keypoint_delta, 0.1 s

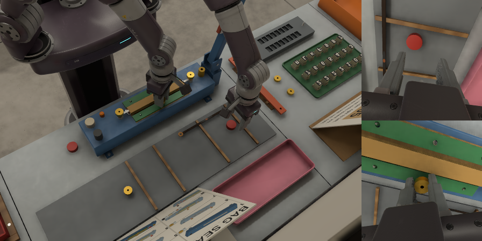R -20 885 605, -1 100 0, 47 0 88, 23. L 216 894 543, -1 100 0, 57 1 -82, 52. Base. Camera 973, 4 86 51, 100 -5 0

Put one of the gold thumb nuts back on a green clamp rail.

R500505501511500518490499480 L500500500 B500500500
